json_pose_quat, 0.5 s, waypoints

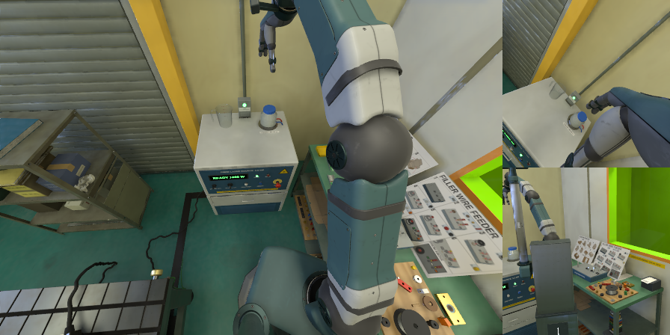R 565 368 1575, 0 0 -100, 82 57 0, 96, tips 15 -12 123, 21 106 124, 4 106 125. Base. Head 22 54. Camera 9 201 1799, 55 22 -81, 37 -93 0
{"arm": {"position": [0.565, 0.368, 1.575], "rotation": [0.002, -0.466, -0.885, 0.000], "gripper": 0.096, "thumb": [0.015, -0.012, 0.123], "index": [0.021, 0.106, 0.124], "middle": [0.004, 0.106, 0.125]}, "base": [0.000, 0.000, 0.000], "head": [0.379, 0.941]}

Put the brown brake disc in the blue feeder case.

{"arm": {"position": [0.565, 0.366, 1.575], "rotation": [0.001, -0.466, -0.885, -0.001]}, "base": [-0.001, 0.000, -0.191]}
